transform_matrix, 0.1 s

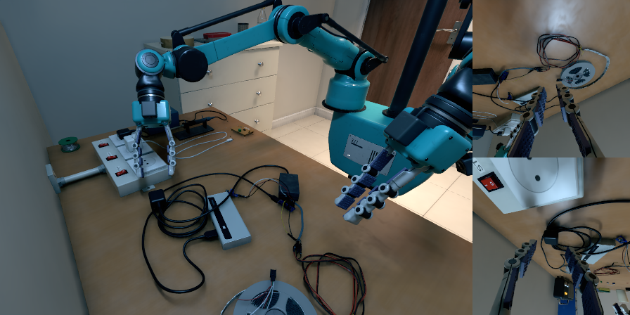R 838 -173 89, 29 54 -79, -88 47 0, 58. L 657 209 155, 41 -28 -87, 56 83 0, 22. Camera 989 329 429, -52 -67 -53, -79 61 1
right matrix: -0.366 -0.884 0.290 0.838 -0.698 0.467 0.542 -0.173 -0.615 -0.004 -0.788 0.089; gripper: 0.058
left matrix: -0.718 0.560 0.415 0.657 0.487 0.829 -0.277 0.209 -0.498 0.003 -0.867 0.155; gripper: 0.022

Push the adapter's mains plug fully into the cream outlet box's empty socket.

right matrix: -0.342 -0.896 0.283 0.841 -0.712 0.444 0.544 -0.170 -0.614 -0.015 -0.789 0.085; gripper: 0.054
left matrix: -0.717 0.560 0.415 0.657 0.486 0.829 -0.277 0.209 -0.499 0.003 -0.867 0.155
